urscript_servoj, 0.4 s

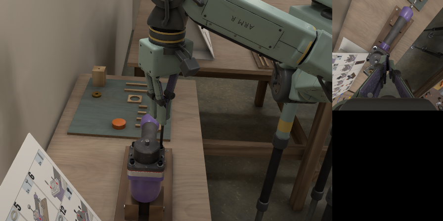R joints -72 117 67 94 61 108 -136, 656 140 256, 0 0 -100, -97 -24 0, 4. Torso joints 580. Camera 898 758 666, -32 -79 -52, -94 34 6
servoj([-1.2587, 2.0336, 1.1720, 1.6358, 1.0583, 1.8934, -2.3659])
rq_move(247)
set_torso([0.580])

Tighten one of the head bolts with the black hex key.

servoj([-1.2388, 1.9601, 1.1098, 1.6526, 1.1105, 1.9544, -1.6358])
rq_move(255)
